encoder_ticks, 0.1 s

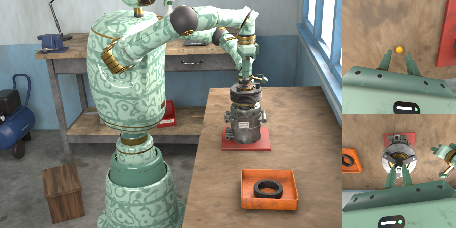R joints 129 17 -116 84 150 -94 67, 522 -81 281, -1 -1 -100, -32 95 -1, 16. L joints 84 31 -94 94 105 -95 76, 497 135 50, 0 0 -100, -30 -95 0, 38. Torso joints 293. Base. Camera 680 -1615 797, -27 88 -40, 96 26 -7
3517,2237,723,3004,3749,974,2810,16,3007,2401,979,3119,3239,966,2911,38,293,0,0,2048

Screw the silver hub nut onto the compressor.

3519,2235,711,3009,3752,984,3140,8,3005,2400,979,3117,3238,967,2911,38,294,0,0,2048
